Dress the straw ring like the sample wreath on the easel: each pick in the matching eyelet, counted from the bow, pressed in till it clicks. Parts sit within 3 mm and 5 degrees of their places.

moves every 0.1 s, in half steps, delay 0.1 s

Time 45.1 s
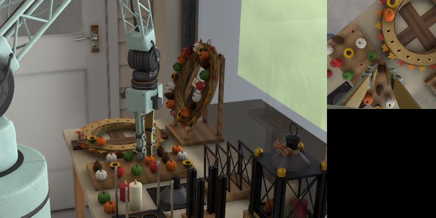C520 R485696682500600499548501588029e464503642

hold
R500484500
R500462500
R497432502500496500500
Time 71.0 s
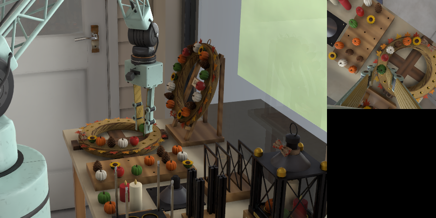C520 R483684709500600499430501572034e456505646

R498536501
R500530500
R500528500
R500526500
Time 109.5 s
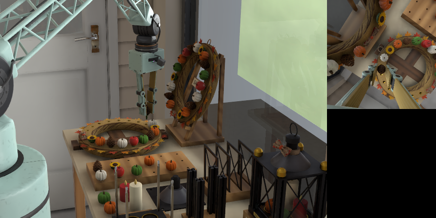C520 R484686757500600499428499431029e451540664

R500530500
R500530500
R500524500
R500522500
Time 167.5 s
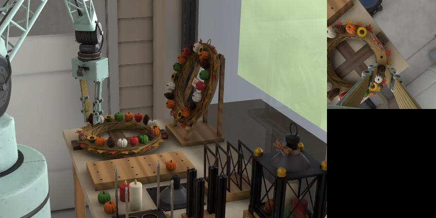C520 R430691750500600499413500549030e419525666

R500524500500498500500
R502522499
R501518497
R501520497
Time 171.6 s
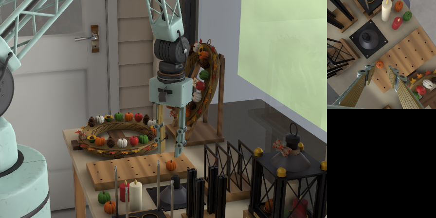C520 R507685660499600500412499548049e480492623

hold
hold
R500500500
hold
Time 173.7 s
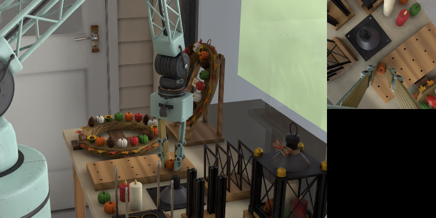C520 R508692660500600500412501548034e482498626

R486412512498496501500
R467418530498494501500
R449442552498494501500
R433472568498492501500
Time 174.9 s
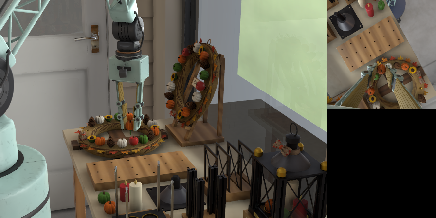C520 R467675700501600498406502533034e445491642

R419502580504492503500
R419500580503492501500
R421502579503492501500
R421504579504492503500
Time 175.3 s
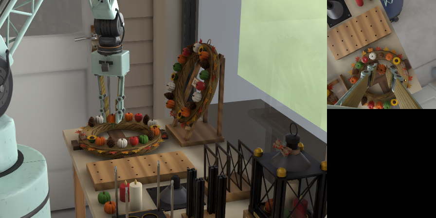C520 R450675717501600498404502527034e432497650

R421502579504492503500
R421504576504492503500
R428510573503492501500
R443520557503492501500
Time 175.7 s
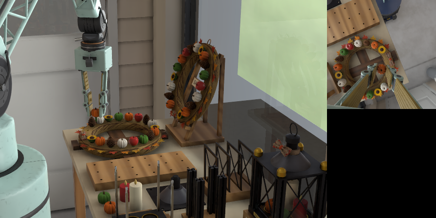C520 R433676734501600497402501522034e420505657

R457528542
R475528525504498503500
R488522511
hold
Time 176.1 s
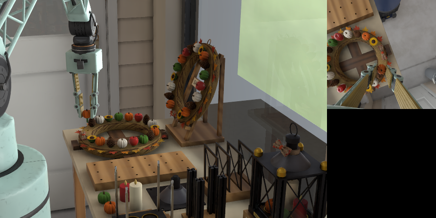C520 R427681740501600498402501519034e416511661

R502504499503500501500
hold
hold
R501516502
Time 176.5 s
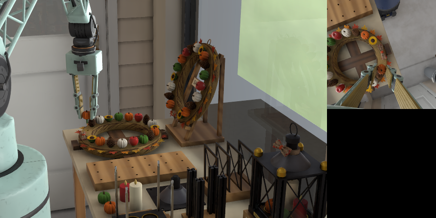C520 R427682740500600499402500519034e417511660

R501530502
R501540502
R500536500
R500530500
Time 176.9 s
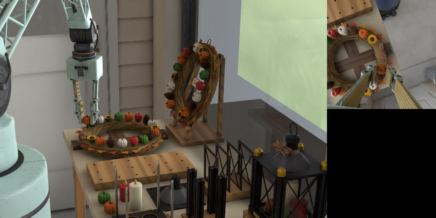C520 R427689740500600499402500519034e417516663

R500528500
R502526499
R502526499
R502520499
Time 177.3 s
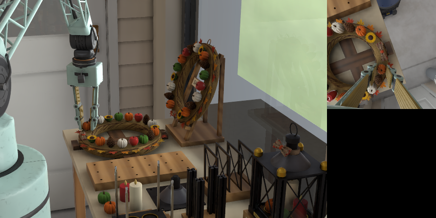C520 R427694741500600499402500519034e417520665

R503522498
R503522498
hold
hold
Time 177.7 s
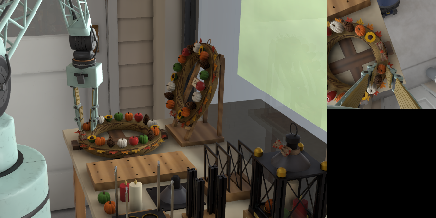C520 R426694741500600500402500519033e417520665

R503516498
R503510498498500501515
R503508498
hold
hold
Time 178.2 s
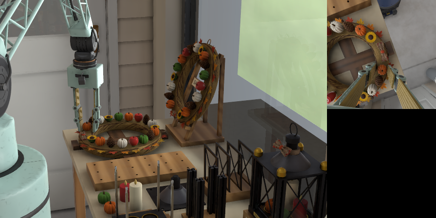C520 R427695740500600499402500519049e418521665

hold
hold
R500482500
R500460500500500500540
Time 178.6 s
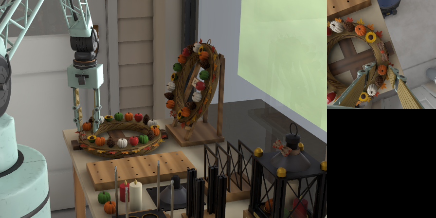C520 R427694740500600499402500519049e417520664

R502430499500500500540
R504412500500500500540
R515400498500500500540
R525400495498500501540
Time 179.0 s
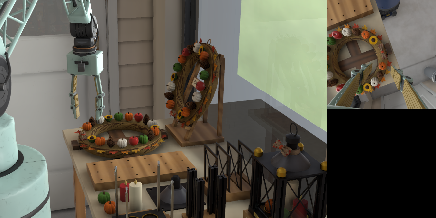C520 R428676740500600500402500519089e417507658

R537410493498500501531
R546424492
R548442491
R542458493
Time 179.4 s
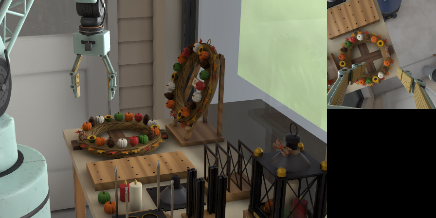C520 R437659738500600500402500519120e422496651

R529472495
R519484496
R509494500
R503500501
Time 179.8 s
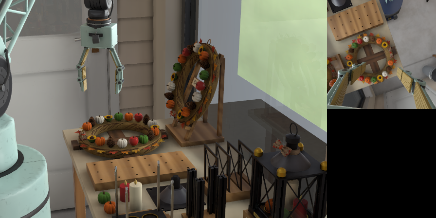C520 R442655738499600500402499519120e425494649

hold
hold
hold
hold
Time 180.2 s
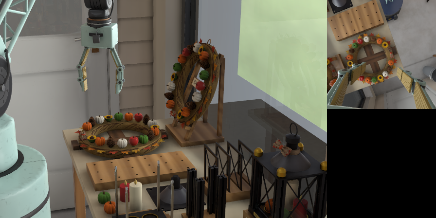C520 R442655738500600499402500519120e425494650

hold
hold
hold
hold
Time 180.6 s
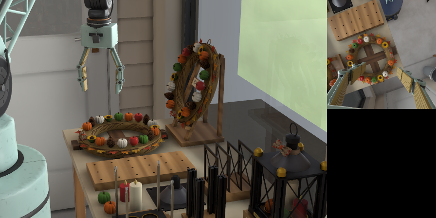C520 R442655738500600499402500519120e425494650

done
